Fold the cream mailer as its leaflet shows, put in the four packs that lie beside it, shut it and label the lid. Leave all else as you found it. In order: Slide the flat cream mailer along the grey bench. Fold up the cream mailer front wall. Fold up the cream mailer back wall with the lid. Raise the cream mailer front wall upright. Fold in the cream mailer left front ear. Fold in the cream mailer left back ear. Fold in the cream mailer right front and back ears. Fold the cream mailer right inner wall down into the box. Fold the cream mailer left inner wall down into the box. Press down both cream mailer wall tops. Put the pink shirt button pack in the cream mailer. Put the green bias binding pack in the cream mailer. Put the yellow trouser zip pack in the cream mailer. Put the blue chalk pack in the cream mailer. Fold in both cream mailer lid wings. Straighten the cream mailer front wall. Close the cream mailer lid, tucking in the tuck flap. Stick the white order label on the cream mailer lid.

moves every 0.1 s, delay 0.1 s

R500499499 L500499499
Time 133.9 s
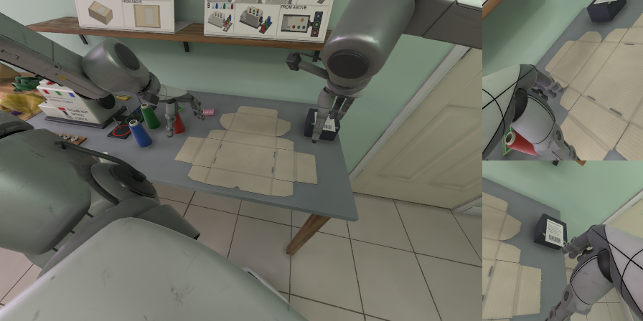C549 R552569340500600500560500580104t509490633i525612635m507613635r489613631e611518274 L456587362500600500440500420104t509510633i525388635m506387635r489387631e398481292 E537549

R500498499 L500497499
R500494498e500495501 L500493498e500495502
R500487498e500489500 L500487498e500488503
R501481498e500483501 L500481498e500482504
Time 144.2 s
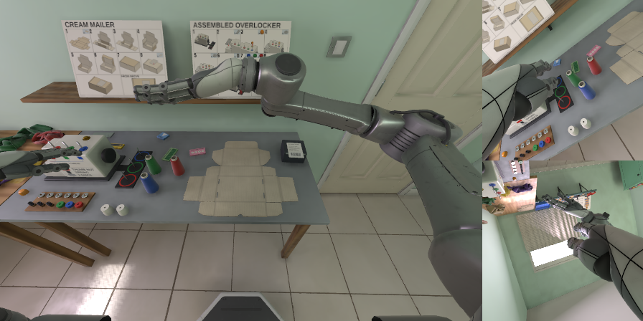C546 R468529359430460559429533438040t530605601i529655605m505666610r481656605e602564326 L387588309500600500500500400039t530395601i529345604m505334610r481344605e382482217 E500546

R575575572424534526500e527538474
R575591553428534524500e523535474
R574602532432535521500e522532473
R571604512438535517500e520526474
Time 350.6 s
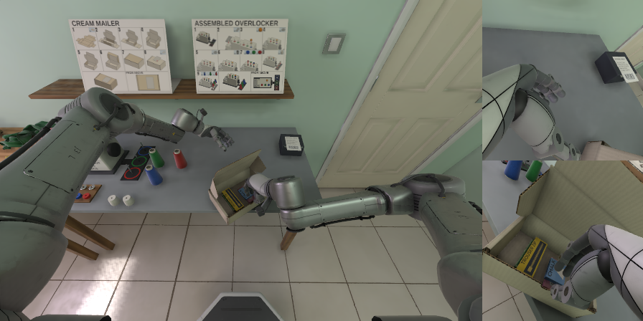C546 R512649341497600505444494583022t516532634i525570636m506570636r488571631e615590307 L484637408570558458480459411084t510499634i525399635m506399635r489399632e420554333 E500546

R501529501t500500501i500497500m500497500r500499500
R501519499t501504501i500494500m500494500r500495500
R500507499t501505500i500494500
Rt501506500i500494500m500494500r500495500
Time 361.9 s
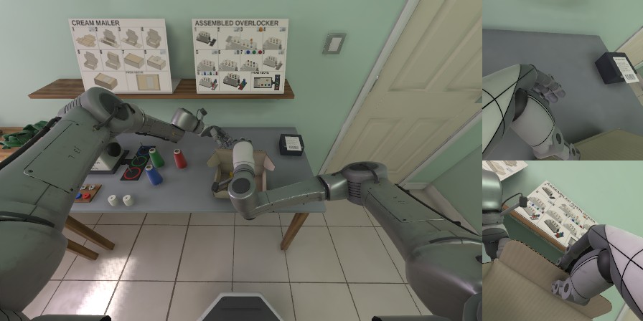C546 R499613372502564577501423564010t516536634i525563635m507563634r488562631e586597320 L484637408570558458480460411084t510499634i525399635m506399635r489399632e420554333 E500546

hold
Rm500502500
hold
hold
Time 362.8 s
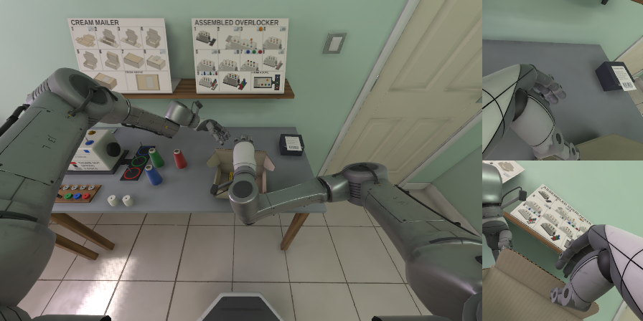C546 R500607364500563577503423563031t515528634i525574635m507574635r488575632e586597320 L480625407572560465486463408076t511496634i525404635m506404635r489403632e414544331 E500546

R561499486510508521500e549545443 L472454469515481503500t502491500i500511500m500511500r500511500
R561507492509510524500e544530449 L473468461518478504500t502491500i500511500m500511500r500511500
R554517498503511527500e537519456 L473484455520475505500t502491500i500511500m500511500r500511500e423548446
R548525503497510530500e530516459 L474498453522473504500t502490500i500505500m500505500r500505500e443566453
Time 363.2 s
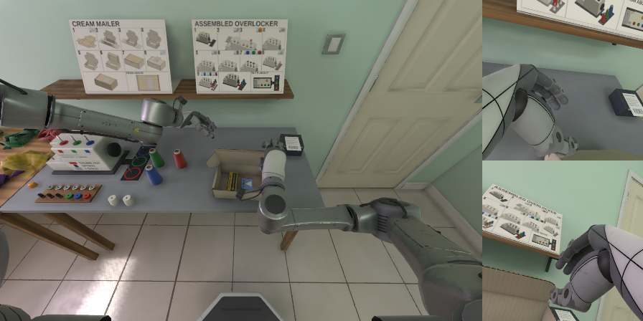C546 R523607361491553584534422553031t515527634i525574635m507574635r488575631e603612301 L467608396573568502516486402051t513485634i525418635m506418635r489417632e383534314 E500546

R540530506491507531500e526512462 L481514451523473504500t502490500i500505500m500505500r500505500e465579464
R530532508486502530500e523506467 L489530450522475503500t500496499i499504499r500504500e484595472
R520530508484497527500e523500473 L495540454518480501500t500501500i500501500m500501500r500501500e498601473
R512526507484494525500e523494478 L500546461512486500500t500499500i500501500m500501500r500502500e507596470
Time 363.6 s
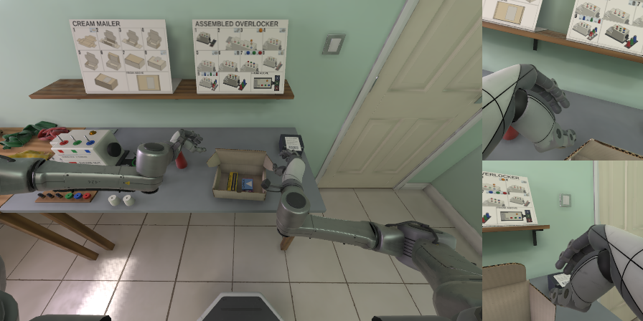C546 R537620364472559576565453560031t515527634i525574635m507574635r488575631e615617286 L459615378558565548550518415035t514476634i525425635m506425635r489424632e366563298 E500546

R506516503488495517500 L502536474506492499500t500495500i500501500m500502500e508566476
R503506500 L502519488t502480496i499510498m500506498e506531488
R502501499 Lt500499500i500501500m500501500
R501500499500500500500 Lt499503501i500498501
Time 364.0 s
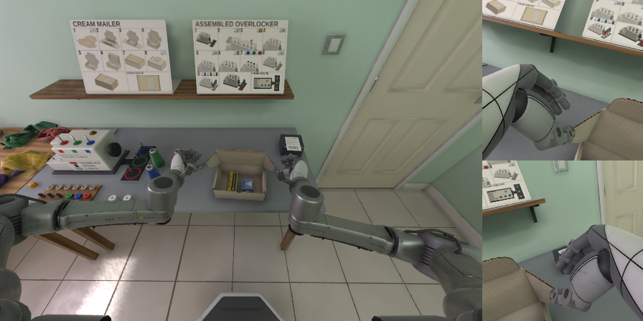C546 R538626365456561566568475569031t515527634i525574635m507574635r488575631e622615279 L459626370553561559559524423020t516466633i524430634m506428634r489425632e368590288 E500546

Lm500497501
R500499499
Lt500501500
hold
L501501499
hold
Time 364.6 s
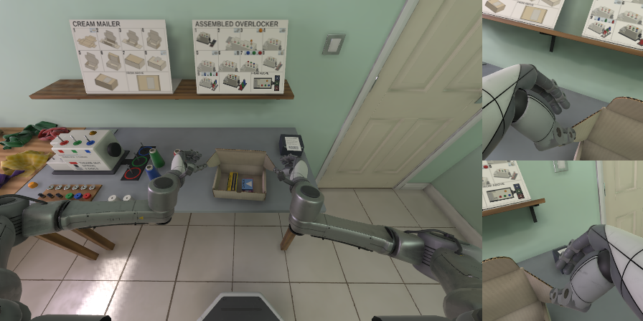C546 R539626365456561566568475569031t515527634i525574635m507574635r488575631e622615279 L459626370553561559559524422031t515473634i524426636m506425635r489425632e368591288 E500546

hold
hold
R494507508 L507507507e509516501
R488516517 L514515515500501501500e517526504
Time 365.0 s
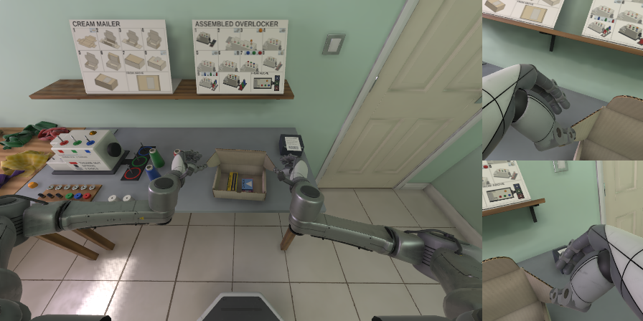C546 R539626365456561566568475569031t515527634i525574635m507574635r488575631e622615279 L459627370553561559559524422031t515473634i524426636m506425635r489425632e368591288 E500546

R486519521 L516519518e520523509
R488516518 L515516516e518515511
R493509510 L509509508
L504502501
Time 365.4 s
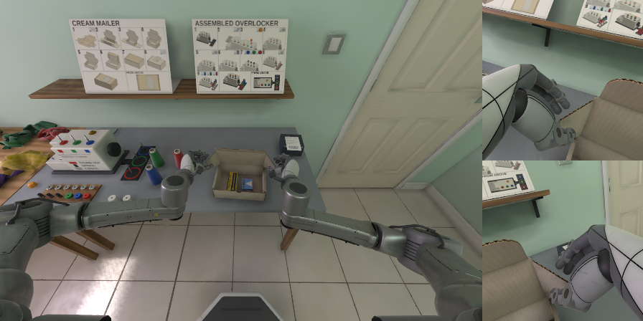C546 R533633372456561566568475569031t515527634i525574635m507574635r488575631e616618283 L465633377554561558558524422031t515473634i524426636m506425635r489425632e375599291 E500546

hold
Rt500501500i500499500m500499500r500499500 Lt500498500i500503500m500502500r500502500
Rt501504500i500496500m500496500r500496500 L500499500t501495500i500506500m500505500r500506500
Lt501495500
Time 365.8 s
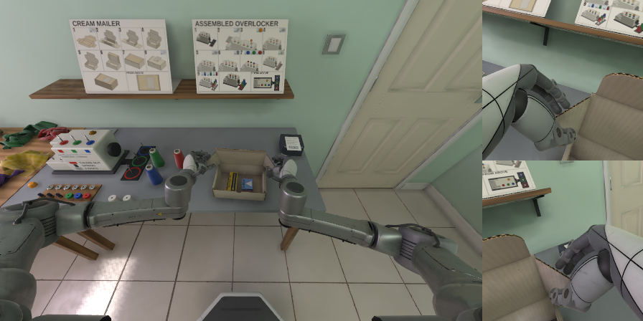C546 R533634373456561566568475569031t515527634i525574635m507574635r488575631e615619284 L466634378553561558558524422031t515473634i524426636m506426635r489425632e376600292 E500546

Rt501504500i500496500m500496500r500496500 Lt501495500i500506500m500505500r500506500
Rt500503500i500496500m500496500r500496500 Lt501496500i500506500m500505500r500506500
Ri500496500m500496500r500496500 Lt501496500i500506500m500505500r500506500
Rt500503500i500496500m500496500r500496500 Lt501496500i500506500m500505500r500506500
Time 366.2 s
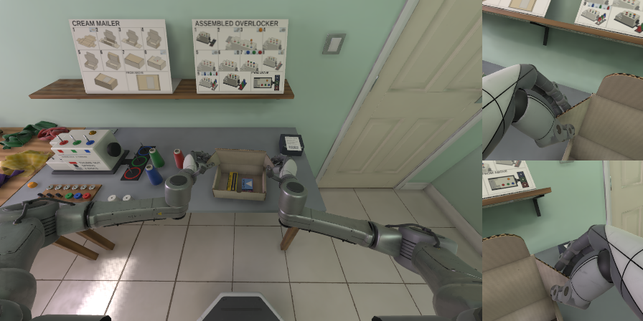C546 R533634373456561566568475569021t516532634i525569635m507569635r488570631e615618284 L466634378553561558558524422018t516467634i525434636m506432635r489433632e376600292 E500546

Ri500496500m500495500r500496500 Lt501496500i500506500m500505500r500506500
Rt500503500i500496500m500495500r500496500 Lt501496500i500507499m500505500r500506500
Rt500503500i500495500m500495500r500496500 Lt501496500i500502499m500505500r500506500
Rt500503500i500495500m500495500r500495500 Lt501496500m500505500
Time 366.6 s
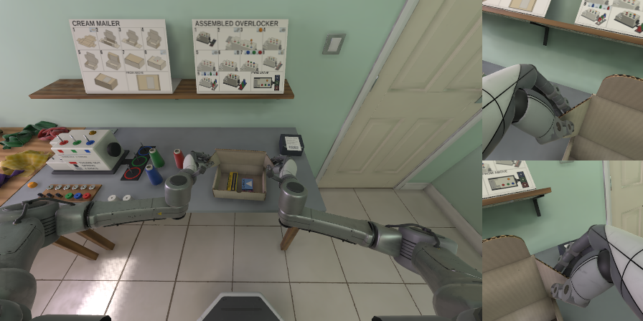C546 R533634373456561566568475569013t516535634i525564635m507563635r488565631e615618284 L466634378553561558558524422006t516462634i525441636m506438635r489441632e376600292 E500546

Rt500503500i500495500m500495500r500495500 Lt500501500m500505500
Rt500503500i500495500m500495500r500495500 Lt501487495i498510497m500503498r500503499
Rt501503501i500500499m500496500r500495500 Lt503472487i497518493m500506495
Rt501503501i500501500 Lt505462479i496523489m499509493
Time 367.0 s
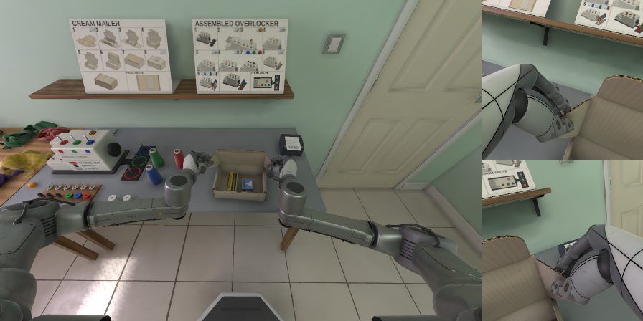C546 R533634373456561566568475568004t517538634i525559636m507557635r488559631e615618284 L466634378553561558558524422001t517460634i524442635m506444635r489445632e376600292 E500546

Rt501504500m500499500 Lt504464481r500506497
Rt500502499r500498500 Lt504465481i495523488
Rt502516494i498491497m499494497r500497500 Lt504465481m500509495
Rt503530486i497483492m499489494r500497500 Lt504465481
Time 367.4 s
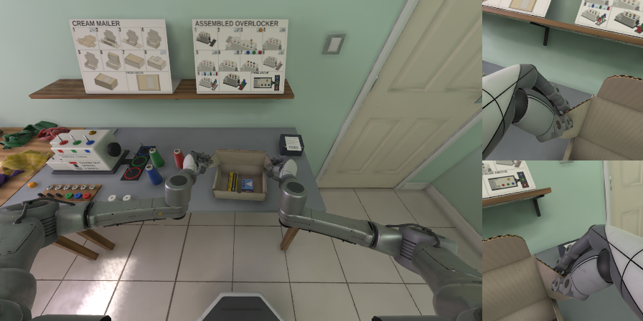C546 R533634373456561566568475569002t517541635i525560636m507557636r488555631e615618284 L466634378553561559558524422000t517457633i524443635m505444634r488447631e376600292 E500546

Rt505539479i496478489m499486492 Lt504465481m501509496
Rt505538479r501494497 Lt504465481
Rt505538479m497486492r501493497 Lt504465481
Rt505538479 Lt504465481
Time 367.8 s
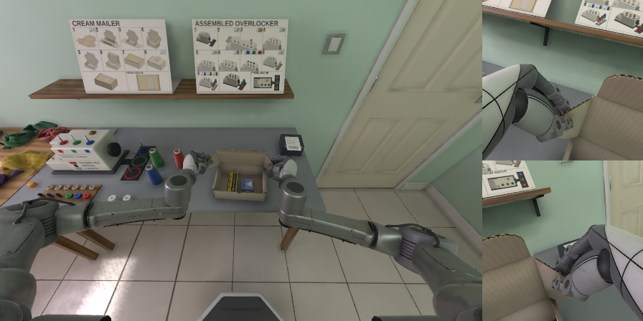C546 R533634373457561566569475568000t517543634i525557635m510556635r489553631e615618284 L466634378553561559558524422000t517457633i525443635m507444634r488447631e376600291 E500546

R499498499499500501500t505538479r500494497 L501499499499499500500t504465481
R499496502495501502500t505538479 L503496501496497499500t504465481
R498493506491503503500t505538479m500487493 L505493502491495498500t503465481m498508496
R495492509490505504500t505538479 L507492504489491498500t503465481
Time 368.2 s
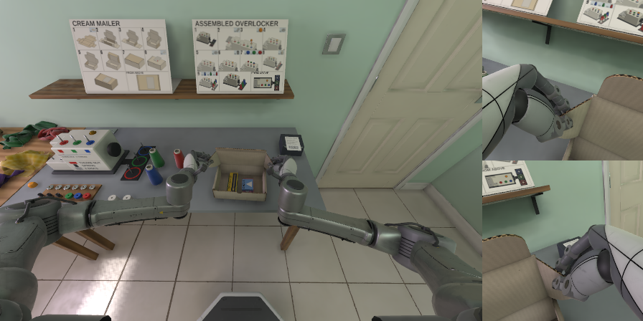C546 R533633374456563564570479568000t517543634i525557635m505555635r489552631e614618285 L466633378552563558560521423000t517457633i525443635m507444634r488447630e377600293 E500546

R492492510490507505500t505538479 L509492504489489497500t503465481e519499520
R489494509492508505500t504538479r500496498 L511494502491487496500t503465481i495524488e523504519
R487496507494508504500t504538479 L512496499494486496500t503465481r500503499
R487499504497508504500t504538479r500498499 L513498497498486496500t503465481i495525487e530524508
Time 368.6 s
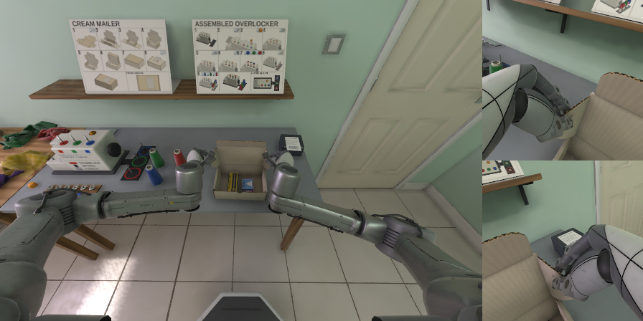C546 R530632378459568560578492562000t517543634i525558635m505555635r489550630e607619291 L469632380546568557574507433000t517457633i525442636m505445634r488449630e383600299 E500546

R486501502500508504500t504538479i495478489e478508509 L514501496500487496500t503465481i495526486r500501500e533533501
R485503499503508505500t504538479 L516503495503488496500t503465481i495526487e536538494
R484505496506508505500t504537479 L516505493505489496500t503465481m500507496r501502499e535538488
R487509491510504504500t505538479r500498499 L513510489510494496500t505464480i495526487m500509495e525535480
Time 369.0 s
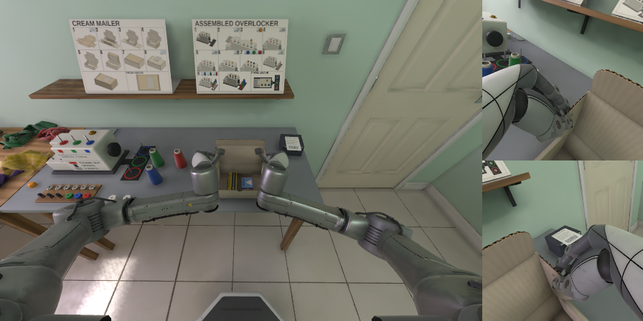C546 R527632379464565566586497550000t517543634i525560635m505555635r489550630e598622294 L472632379537565566586503449000t517457633i525440636m505444634r488451629e395612299 E500546

R490513486513500502500t505538479m501487493 L510514485513499498500t505464480e512531472
R491516483513497501500t505538479 L508516483513502500500t504465480e506528469
R492517483511496501500t505537479e501515476 L508517483511503500500t504465480i495527487e505525469
R491518485508496501500t505537479e497519472 L507518485508504500500t504465480e505523469
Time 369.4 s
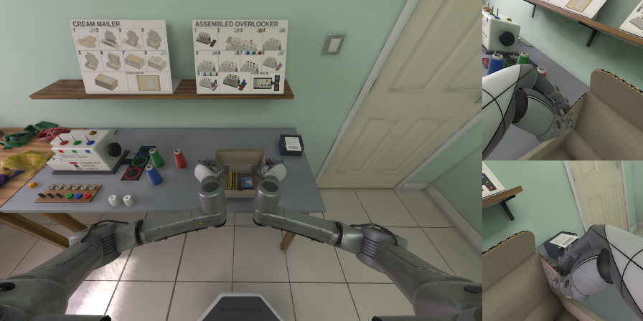C546 R526636374467552578589490545000t517544634i526561635m510559636r489549629e596628288 L473637374533552579589510456000t518456633i525439636m505443634r489452629e402626289 E500546

R491519487506496501500t505537479e494519471 L507519487506504499500t504465480e506520470
R492519489505496500500t505537479e494516474 L507519490504504500500t504465480e507518473
R492518491503496500500t505537479e497511481 L507517491503504500500t504465480e507515477
R492513495t505537479 L506512495t504465480e504509486
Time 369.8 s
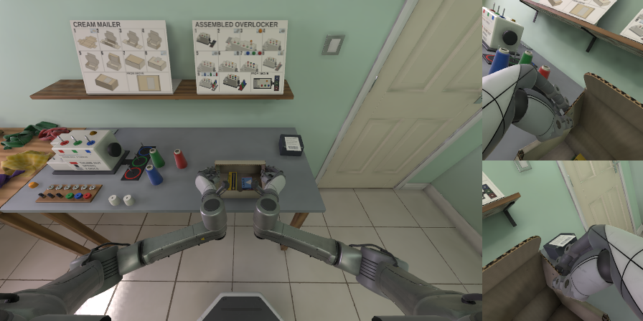C546 R526643370467543584589485543000t518544633i526561636m511559637r489549629e593637275 L473643369533544584589514457000t518456633i525438636m505443635r489452628e405636274 E500546

Rt505537479 Lt504465480
Rt505537479 Lt504465480
Rt505537479 Lt504465480
Rt505537479 Lt504465480
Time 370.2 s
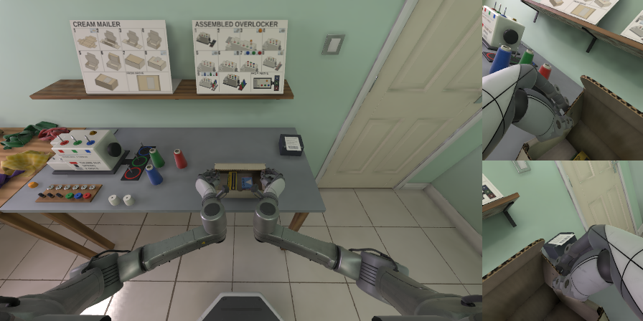C546 R526644369467542584589485543000t518544633i526561636m510560637r489549629e593637274 L473644368534543584589515457000t518456633i525438636m505443635r489452628e406637272 E500546

R493502500t503529486i496481492m496486493 Lt504467482i495526488m501509495r500499501
R497502500t501510496i498494498m498496498 L503502500t503474488i496522491m501507497
R500501500t500499500i499500500m500501500r500501500 L501501500t502478490i496520492m500505497r499498501
R501500500i499501500 L501501500t502481492i498517493
Rm501502500r500502500 Lt501483493i501515495m500504498
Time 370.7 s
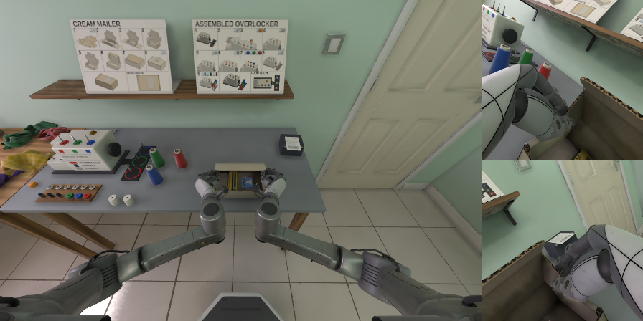C546 R526644369465543583588486545003t517542634i526563636m510560637r489549629e594637273 L473645368534543583589514456000t517457633i522439636m506443634r489451629e405637272 E500546

Rt500499500i500500499 Lt501485494i500514495r500499501
R499499495t500497500i500502500m501503500r500503500 Lt501486495i498513496m500503499
R500497475t499493500i500505499m499507499r500510501 Lt501487495
R502493454t498490500i500509499m498509499r500515501e511505474 Lt500487495i498512496m500502499r500499500
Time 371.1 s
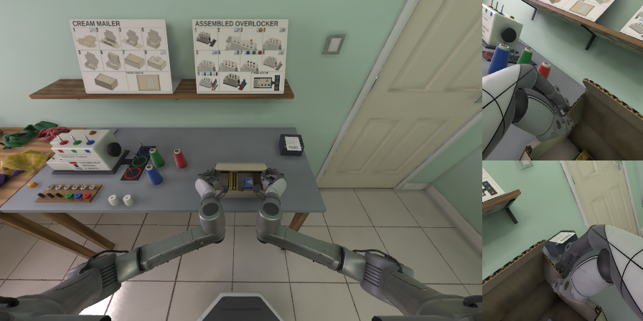C546 R526644367464544582588486546009t517540634i526566636m511563637r489552629e596637273 L473645368535544583588514455000t517457633i525439637m506443634r489450630e405637271 E500546

R506486448t498489500i499511498m498509499r500519502e515503472 Lt500487495
R509483456t499493500i499507500m498506499e515500476 Lt500488495i499510496
R507488474i499501500m498502499e510500486 Lt500488495
R503496490i500496501 Lt500488496i499509497
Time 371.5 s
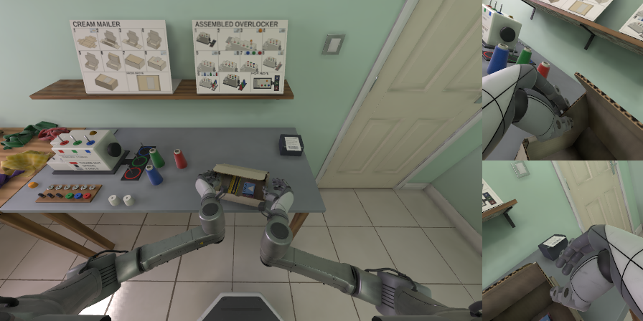C546 R529639348464544582587486546030t515529634i525577635m508573635r489572631e600638262 L473645368536544582588514454000t517457633i525441636m507443634r489449630e405637272 E500546

Rm499500500r500501500 Lt500488496i498508497
Lt500489496
R499498497502499498500 Lt500488496
R496492488506495489500 Lt500488496
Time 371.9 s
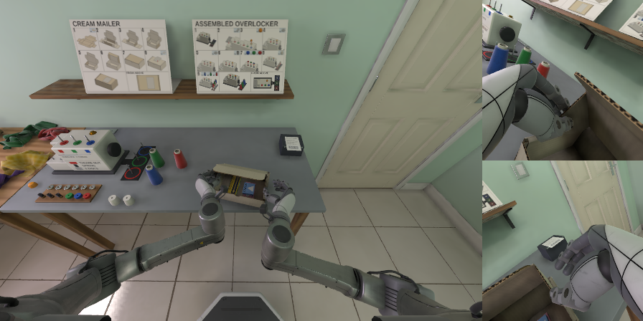C546 R529639347464544582587486546028t515529634i525573635m507573635r489573631e602638261 L473645368536544582588514454000t517457633i525441636m507443634r489449630e404636272 E500546

R493485479511491480500 Lt500488496
R490482476514489476500e519487508 Lt500488496
R488482477515488474500e519485512 Lt500488496
R485482482515487474500e516485516 Lt500488496
